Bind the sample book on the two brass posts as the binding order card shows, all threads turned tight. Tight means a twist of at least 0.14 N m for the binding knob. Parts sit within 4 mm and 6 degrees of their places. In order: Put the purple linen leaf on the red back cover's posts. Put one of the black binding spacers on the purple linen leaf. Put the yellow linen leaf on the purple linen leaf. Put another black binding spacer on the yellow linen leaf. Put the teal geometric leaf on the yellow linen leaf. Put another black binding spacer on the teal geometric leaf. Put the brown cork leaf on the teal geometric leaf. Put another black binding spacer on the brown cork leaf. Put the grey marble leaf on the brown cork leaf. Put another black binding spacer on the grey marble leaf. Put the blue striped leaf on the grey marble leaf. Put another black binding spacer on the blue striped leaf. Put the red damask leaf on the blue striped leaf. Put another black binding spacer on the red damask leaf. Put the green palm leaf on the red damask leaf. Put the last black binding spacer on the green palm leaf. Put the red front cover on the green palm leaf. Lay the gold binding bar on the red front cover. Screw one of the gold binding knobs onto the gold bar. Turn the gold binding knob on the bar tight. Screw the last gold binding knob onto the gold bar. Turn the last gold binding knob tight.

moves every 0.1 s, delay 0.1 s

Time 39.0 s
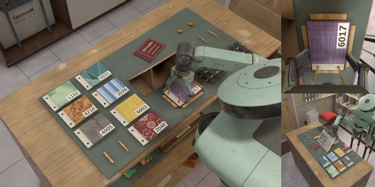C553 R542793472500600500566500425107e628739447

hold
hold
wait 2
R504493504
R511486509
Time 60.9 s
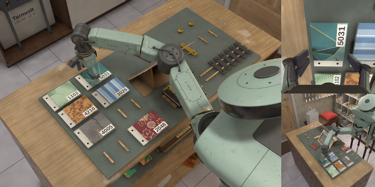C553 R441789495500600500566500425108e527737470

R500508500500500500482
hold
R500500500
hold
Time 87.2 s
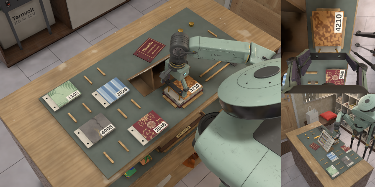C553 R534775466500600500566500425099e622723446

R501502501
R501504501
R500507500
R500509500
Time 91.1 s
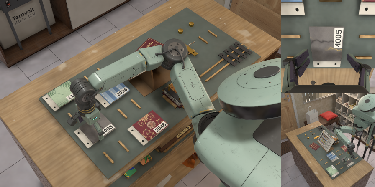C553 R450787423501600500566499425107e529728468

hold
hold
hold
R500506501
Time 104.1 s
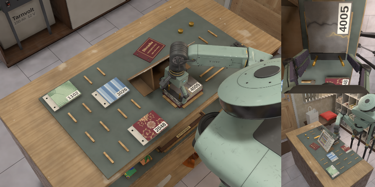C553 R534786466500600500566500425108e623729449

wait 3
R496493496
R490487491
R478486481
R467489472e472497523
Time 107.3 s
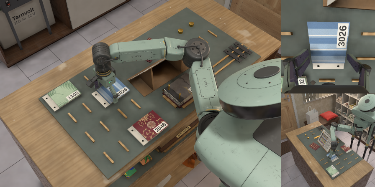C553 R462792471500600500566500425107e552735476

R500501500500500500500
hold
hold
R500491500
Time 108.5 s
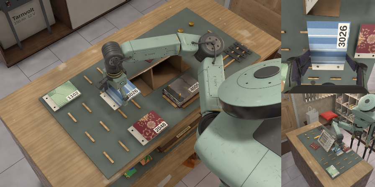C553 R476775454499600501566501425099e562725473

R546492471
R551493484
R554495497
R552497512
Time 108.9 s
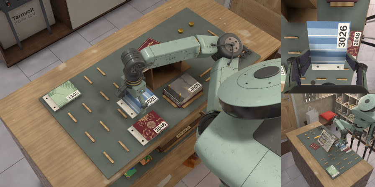C553 R495772444499600501566502425099e578723471

R550499523499499499500
R548500530
R547500533e552506476
R545500533e549499471
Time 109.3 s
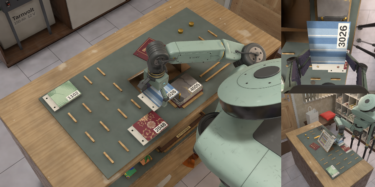C553 R515771453499600500567501426099e600731466

R547500534e547493465
R545502534e540502469
R542504532e533501471
R531507524e523497476
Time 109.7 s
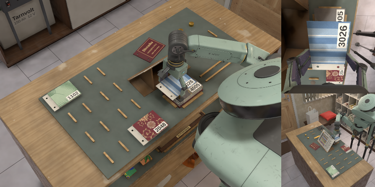C553 R534772466499600500567500426099e619731453

R521508517e514495483
R509505509
R503502503
hold
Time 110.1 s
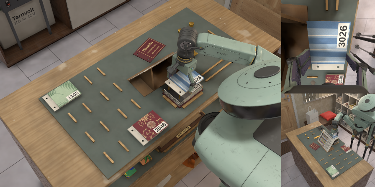C553 R542774472500600500567500426099e626730446

hold
R499502500
R499504500
R499508500
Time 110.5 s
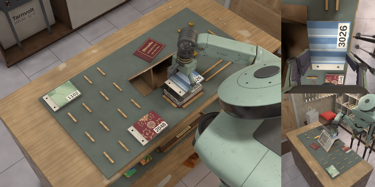C553 R541775472500600500567500426099e626730446

R500513500
R500519500
R500522500
R500517500
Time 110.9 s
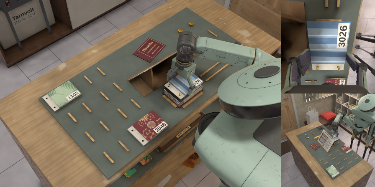C553 R541781472500600500567500426099e627733446

R500510500500500500510
R500504500500500500509
R500502500
hold
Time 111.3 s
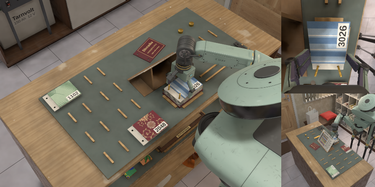C553 R541785472500600500567500426107e627735447

hold
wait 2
R505493504
R511487510
R523485520
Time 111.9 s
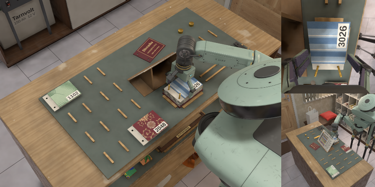C553 R542784473500600500567500426108e628735446

R533489530
R541495537e514497481
R544500538e512489479
R545503537
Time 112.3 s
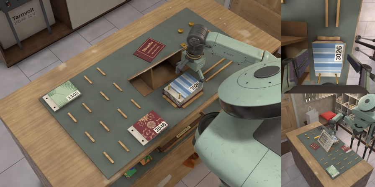C553 R554780484499600500567500426108e632736441

R545504538
R544506537
R545505538501501499500
R545505537
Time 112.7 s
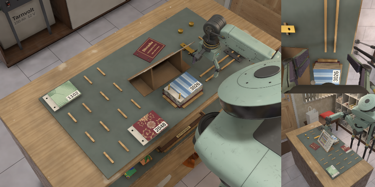C553 R573781499499600499567500426108e636736436

R543505537
R544505538
R544505538
R543507537
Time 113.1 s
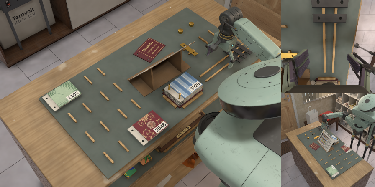C553 R591783514499600499566500425108e636739437

R541509535
R529512526
R519513517
R507509508
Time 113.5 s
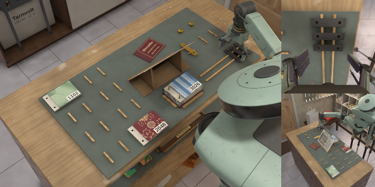C553 R607787527499600499566500425108e633742442

hold
hold
R500500500
R500501500
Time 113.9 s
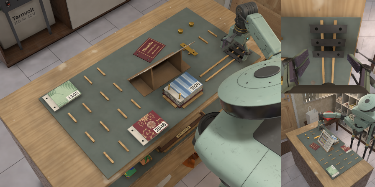C553 R609789529500600500566500425108e633743443

R499505500
R498510499
R499511499
R500508500500500500482
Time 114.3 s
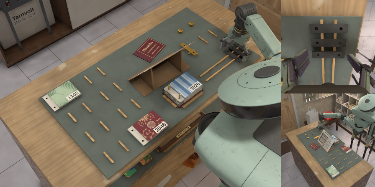C553 R609791529500600500566500425108e633744443

R500503500
hold
hold
hold
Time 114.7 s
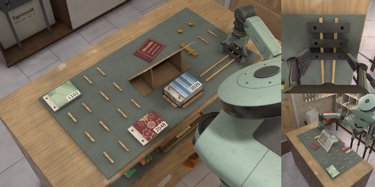C553 R609793528500600500566500425100e633745442

R499490500
R496481497
R485474488
R474476477
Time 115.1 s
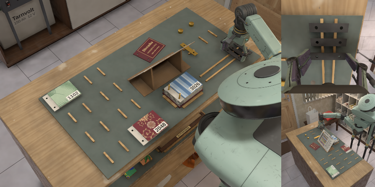C553 R608788528500600500566500425099e633741442

R464482469
R459489464
R456492462
R456492462
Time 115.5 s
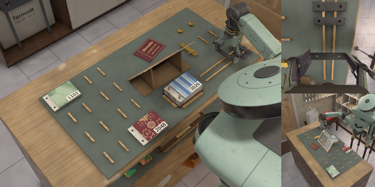C553 R595782517501600501566500425099e635738438

R454492461
R455493462
R455493462
R454492461
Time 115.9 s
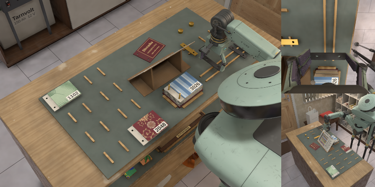C553 R577778502501600501566500425099e636735435

R455492461
R455492462
R455492462e486483510
R455492462e483481511
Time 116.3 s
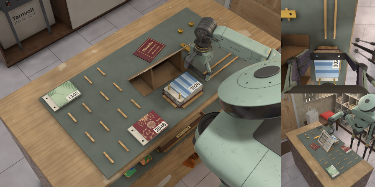C553 R558775486501600501566500425099e633731438

R456495462
R457498464
R466502472
R477506481
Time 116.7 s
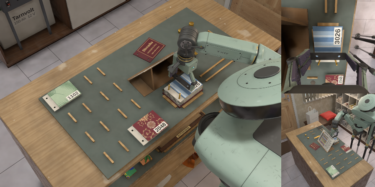C553 R539773470501600501566500425099e623722444

R489505490
hold
hold
hold
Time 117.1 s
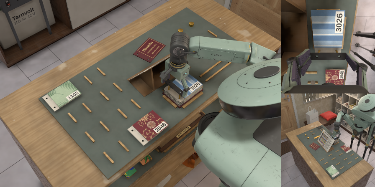C553 R535775466500600500566500425099e622722446

R499503501
R499505501
R499509500
R499512500
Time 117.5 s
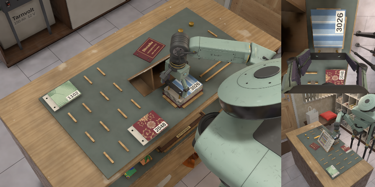C553 R534776466500600500566500425099e622722446

R500518500
R500521500
R500517500
R500510500500500500510
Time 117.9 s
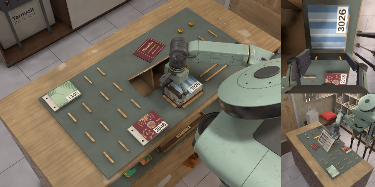C553 R534782466500600500566500425099e622725447

R500505500500500500508
hold
hold
hold
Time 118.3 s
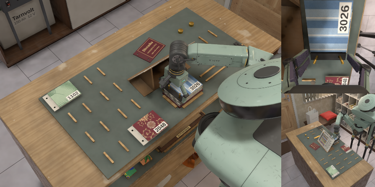C553 R534785466500600500566500425108e622726448

hold
hold
R496493496
R490487490e493499507
R478486480e483500517
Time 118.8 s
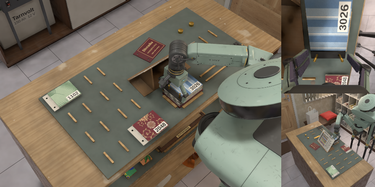C553 R533783465500600500566500425108e622726448

R468490469e473497523
R464497460e465501528
R466503456e462500526
R467508452e458503528
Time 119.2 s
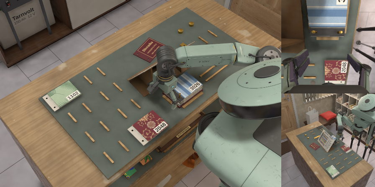C553 R521780452500600500566500425108e612725456

R468509452e453501526
R470511453e451500523
R472513455e447506522
R479514467e457509517
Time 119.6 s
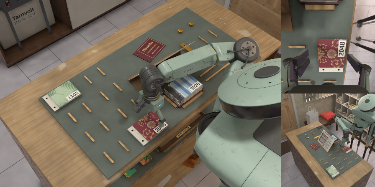C553 R508784433501600501566500425108e593725467

R487514480e473507510
R494509491
hold
hold
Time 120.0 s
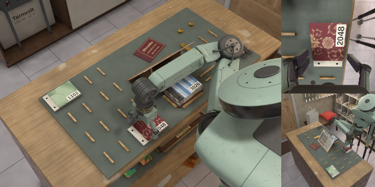C553 R503789425501600500566500425108e580727472

R500500501
R500501500
R500506500
R500511500500500501500
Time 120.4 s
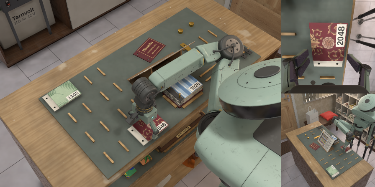C553 R503789425500600500566500425108e580727472

R499511501
R500508501500500500482
hold
hold
